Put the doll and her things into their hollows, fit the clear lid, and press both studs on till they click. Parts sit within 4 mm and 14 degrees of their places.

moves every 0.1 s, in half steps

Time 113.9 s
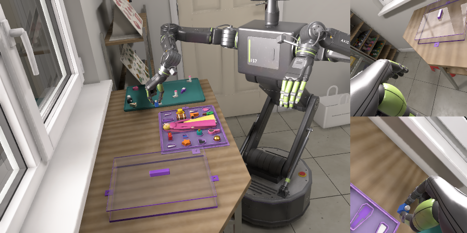C529 R463669583500600500402500479004t515533624i516560625m507545563r490542556l478542551e482611668 L587633494500600500566500575096t515512623i521394624m504394625r487393622l472396602e674613510

R567496396498508499500
R567498396500508500500e505486371
R567498396500508500500e517484375
R565498395500508500500e527492376
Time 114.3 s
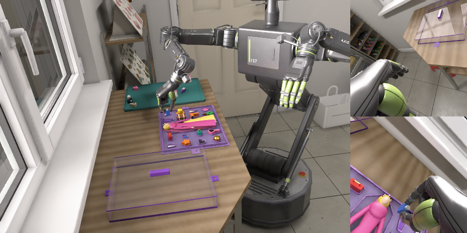C529 R477669560500600500401500485004t515533624i516560625m507545563r490542556l478542551e483608641 L587633494500600500566500575096t515512623i521394624m504394625r487393622l472396602e674613510

R566498398500508500500e536498379
R565498400498506499500
R558508410498506499500
R548520426498506499500
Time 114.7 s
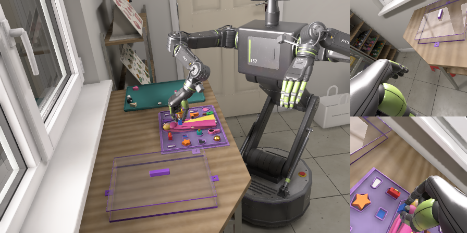C529 R490670538501600500400501491004t515533624i516560625m507545563r490542556l478542551e492609617 L587633494500600500566500575096t515512623i521394624m504394625r487393622l472396602e674613510

R530536455
R512544483
R501534498
R497518503e504502493
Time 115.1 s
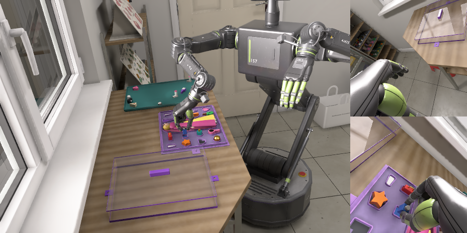C529 R492678534501600499400501492004t515533624i516560625m507545563r490542556l478542551e495615609 L587633494500600500566500575096t515512623i521394624m504394625r487393622l472396602e674613510

Re501500496
R501498503
hold
hold
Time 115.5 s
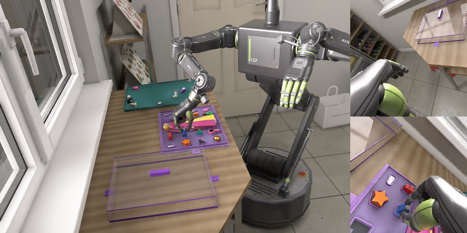C529 R493679534501600499400501492004t515533624i516560625m507545563r490542556l478542551e495615609 L587633494500600500566500575096t515512623i521394624m504394625r487393622l472396602e674613511

hold
hold
R499498504
R498498506
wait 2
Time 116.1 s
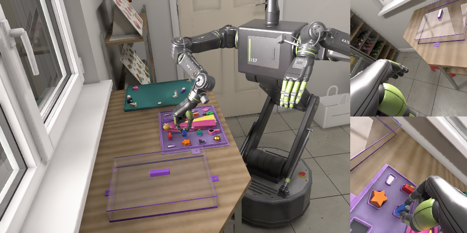C529 R492679534501600499400501492004t515533624i516560625m507545563r490542556l478542551e495615609 L587633494500600500566500575096t515512623i521394624m504394625r487393622l472396602e674613511

hold
R499500504500496500500
R501506503500490500500
R501510503500490500500
R499512502
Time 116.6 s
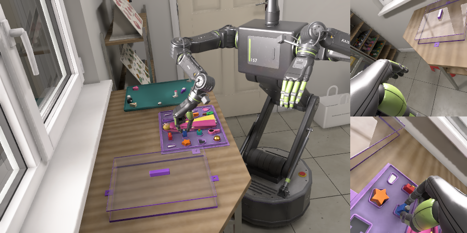C529 R492680534501600499401501486004t515533624i516560625m507545563r490542556l478542551e494615610 L587633494500600500566500575096t515512623i521394624m504394625r487393622l472396602e674613511

R499510502
R499508502t501508498i501493498
Rt500503499i500497499
Rt500499500i500501500
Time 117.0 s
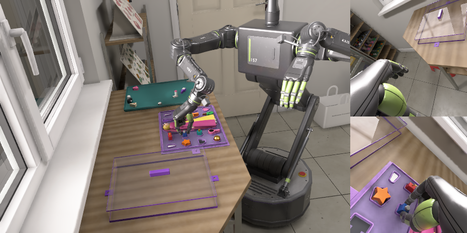C529 R492682534501600500401501486005t515533624i516561625m507545563r490542556l478542551e494617610 L587633494500600500566500575096t515512623i521394624m504394625r487393622l472396602e674613511

R501498503t500497500i500503500
Rt500495500i500505500
hold
Rt500497500m500499504r500498502l500499501
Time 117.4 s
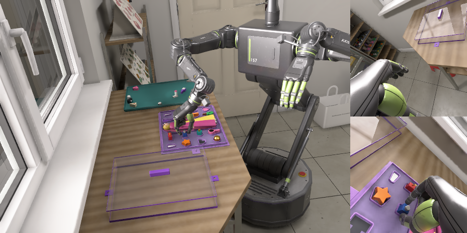C529 R492682534501600499401501486012t515528624i515566625m507545563r490542556l478542551e494617610 L587633494500600500566500575096t515512623i521394624m504394625r487393622l472396602e674613511

Rt500498500i500502500m500499506r500498506l501497503
R499496502m499500507r500500505l501498506
R499484502r500500504l501499503
R498470506m500501504l500500502
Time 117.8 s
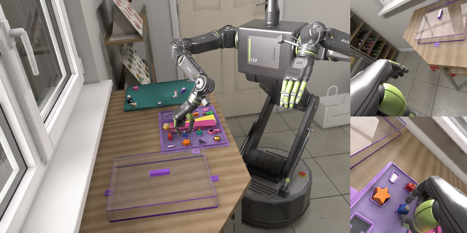C529 R492681534501600499401501486014t515527624i516568625m506544570r490541561l478540555e494616610 L587633494500600500566500575096t515512623i521394624m504394625r487393622l472396602e674613511

R490452516500496500500m500500502r500500502l500500502e491468520
R479442531500488500500m500500502r500500502
R458456562501478498500m500500502r500500502
R438480589501468496500t500496500i499504500r500500502l501500502
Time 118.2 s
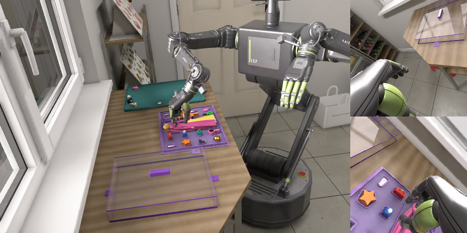C529 R488672541501600500403501477015t515526624i516568625m506544572r490541564l478540557e489610621 L587633494500600500566500575096t515512623i521394624m504394625r487393622l472396602e674613510

R428494600502464494500r500500502e450500635
R428496602501464496500m500499501e464502638
R432498602501462496500i500501500r500499501l500500501e478504640
R432498602501462496500
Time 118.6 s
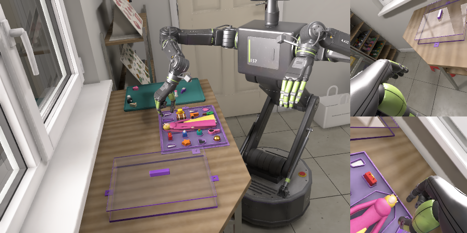C529 R472671563503600501413504451020t515523624i515572625m506543574r490541566l479539559e481610651 L587633494500600500566500575096t515512623i521394624m504394625r487393622l472396602e674613510

R430498601503464497500
R430498601503464497500
R430498601503462497500
R430498601503462497500
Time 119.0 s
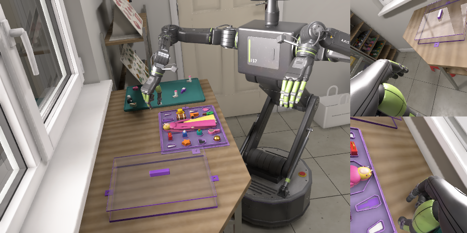C529 R455671588505600504432507427020t515523624i515572625m506543574r490540566l478539559e485616681 L587632494500600500566500575096t515512623i521394624m504394625r487393622l472396602e674613510

R430498601503462499500
R431498599504462499500
R430498601504462499500
R430498601504460499500
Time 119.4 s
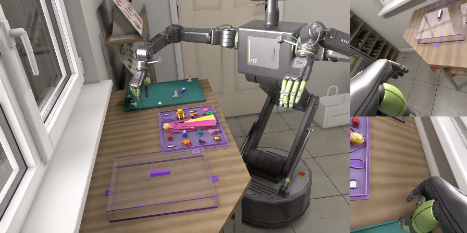C529 R442671607505600507452509413020t515523624i515572625m506543574r490540566l478539559e489619690 L587632494500600500566500575096t515512623i521394624m504394625r487393622l472396602e674613510

R430496601504460499500e508502513
R433496598504462499500e499496497
R438498591504464499500e494496485
R445500583504466501500
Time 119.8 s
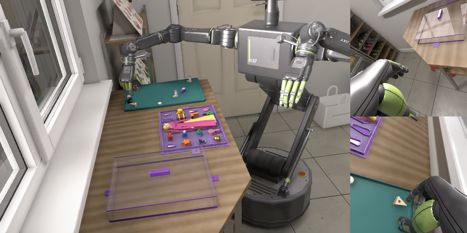C529 R427671628503599511477511403020t515523624i515572625m506543574r490540566l478539559e489619690 L586632494500600500566500575096t515512623i521394624m504394625r487393622l472396602e674613510

R456508568504474501500
R466516550502480501500
R482520528502488501500
R494516513
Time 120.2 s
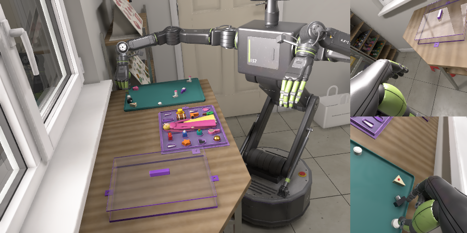C529 R419674639501599512492512401020t515523624i515572625m506543574r490540566l478539559e486620685 L586632494500600500566500575096t515512623i521394624m504394625r487393622l472396602e674613510

R499508504
hold
R503496499
hold
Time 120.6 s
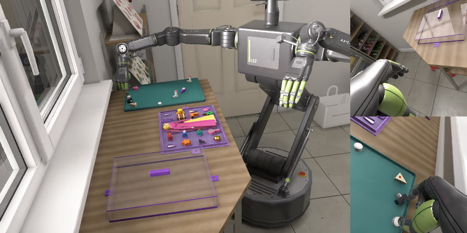C529 R419676640500599513493513401020t515523624i515572625m506543574r490540566l478539559e486620684 L586632494500600500566500575096t515512623i521394624m504394625r487393622l472396602e674613510

hold
hold
R504498499
R505498497
hold
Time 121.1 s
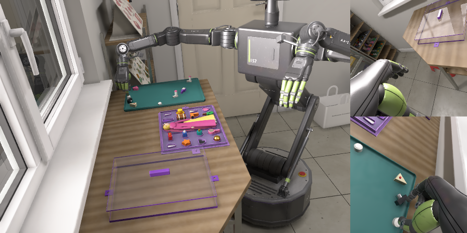C529 R419676639500599513492513401020t515523624i515572625m506543574r490540566l478539559e486620685 L586632494500600500566500575096t515512623i521394624m504394625r487393622l472396602e674613510

hold
hold
R503486499500502500500t500495500i500504500
R503474497498506499500
R503474492493518502500
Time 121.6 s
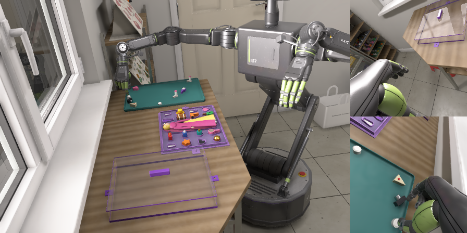C529 R419673639501599512491512401025t515519624i515575625m506543574r490540566l478539559e486619685 L586632494500600500566500575096t515512623i521394624m504394625r487393622l472396602e674613510

R502480488491532503500
R504486482488540504500
R503494480486542504500
R501506484488536504500
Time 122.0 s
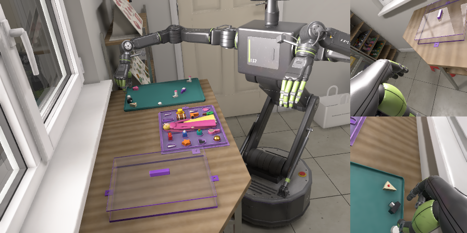C529 R419671635501600502461502408027t515518624i515576625m506543574r490540566l478539559e491620694 L587632494500600500566500575096t515512623i521394624m504394625r487393622l472396602e674613510

R502514488491528503500
R503516492495518503500
R503514497
R503508499
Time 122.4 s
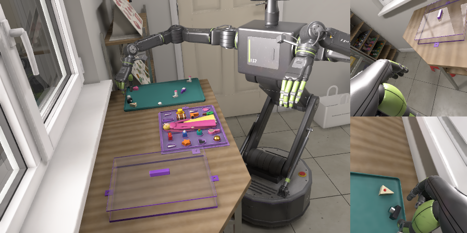C529 R419674633499600499451499413027t515518624i515576625m506543574r490540566l478539559e492621696 L586632494500600500566500575096t515512623i521394624m504394625r487393622l472396602e674613510

hold
hold
hold
R504512501500504500500
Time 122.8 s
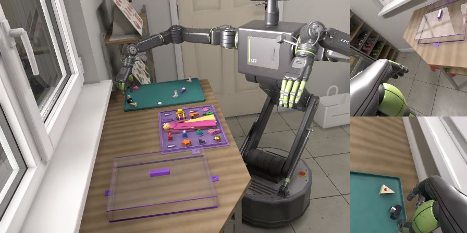C529 R419676633499600499450499413027t515518624i515576625m506543574r490540566l478539559e492621696 L587632494500600500566500575096t515512623i521394624m504394625r487393622l472396602e674613510

R504526501
R502532501500502500500
R502530501500502500500
R502522501t501505500i501495500m500500499r500500499
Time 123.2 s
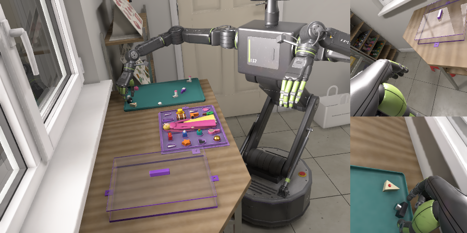C529 R419682633500600499449499414026t515518624i515575625m506543574r490540566l478539559e492622696 L586632494500600500566500575096t515512623i521394624m504394625r487393622l472396602e674613510

R502512501t500504500i500495500m500501500r500501500
R503504499t500504500i500495500
Rt500503500i499495500m500500501
Rt500503500i500495500
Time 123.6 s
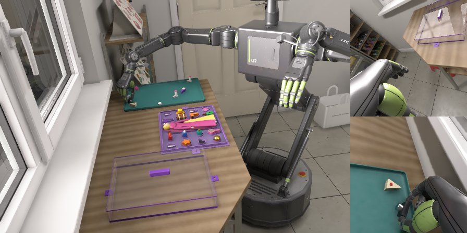C529 R419684633500600499449499414018t515523624i515569625m506544574r490541566l478539560e492623696 L586632494500600500566500575096t515512623i521394624m504394625r487393622l472396602e674613510

Rt500503500i500495500r500499500
Rt500499500i500498500
Rt501504499i501495498m500500499r500500499l501500499
Rt501509498i501491497m500500497r500500497l501500497
R502494501t501512498i501490498
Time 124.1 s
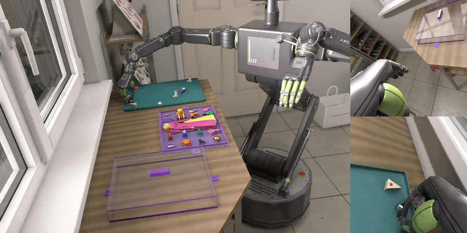C529 R419684633500600499449499414017t515523624i515566625m507543573r490540565l479540558e492623696 L586632494500600500566500575096t515512623i521394624m504394625r487393622l472396602e674613510

R502484501i501491498m500500497r500500497l501500497
R502468501i501490498m500500497r500500497l500500498
R503444497m500500497l500500498
R510430489500498500500m500500497r500500497l500500498
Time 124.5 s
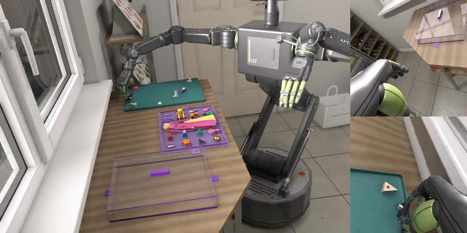C529 R419677633500600499449499414016t515524624i515567625m507544569r490540561l479540555e492622697 L586632494500600500566500575096t515512623i521394624m504394625r487393622l472396602e674613510

R536442457500492500500
R562464424500488500500i502489497m500500497r500501497l500501498
R576482407500486500500e495488490 Le499500502
R578492406500486500500m500500497r500501498l500501498
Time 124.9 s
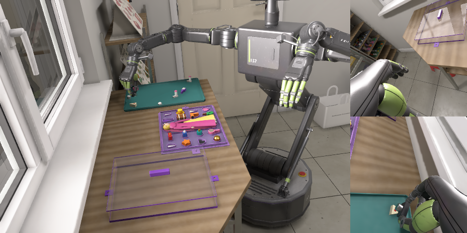C529 R430669619500600499456499410016t515524624i515566625m507544566r490541558l478540553e492620696 L587632494500600500566500575096t515512623i521394624m504394625r487393622l472396602e674613510

R576496405500486500500
R579500404500484500500
R578500406498484499500m500501498r500501499l500501499
R578498406498484499500
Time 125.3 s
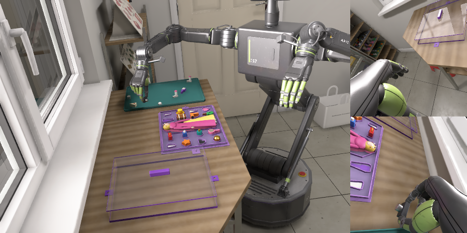C529 R447669598500600499466499406016t515524624i515566625m507544564r490541557l478541551e488618689 L587632494500600500566500575096t515512623i521394624m504394625r487393622l472396602e674613510

R576498405500486500500e479482444
R576498405500486500500r499501499
R578496406500484500500
R577498408498484499500
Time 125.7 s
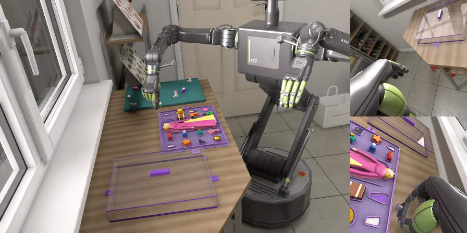C529 R463669578500600500477500403016t515524624i515566625m507545563r490542556l478542551e483615675 L587633494500600500566500575096t515512623i521394624m504394625r487393622l472396602e674613510

R578498406498486499500
R576498407500486500500e491484415
R578496406500484500500e496482406
R576496407497484501500e502488408
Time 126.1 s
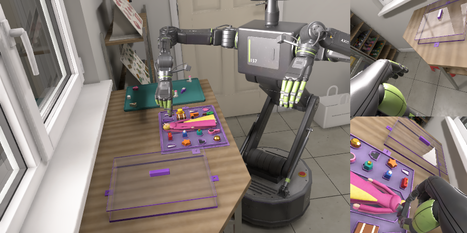C529 R480669557500600500489500401016t515524624i515566625m507545563r490542556l478542551e481612656 L587633494500600500566500575096t515512623i521394624m504394625r487393622l472396602e674613510

R576498407498486499500e507496403
R575498409500486500500e514496401
R577498408500486500500e522498398
R574500411498486499500e527500406
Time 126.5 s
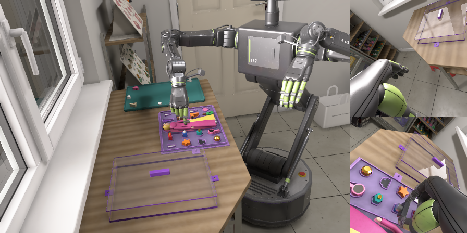C529 R496669536500600500500500400016t515524624i515566625m507545563r490542556l478542551e484611635 L587633494500600500566500575096t515512623i521394624m504394625r487393622l472396602e674613510

R568508417497486501500
R554520434499488502500
R532534462
R513544485498498499500
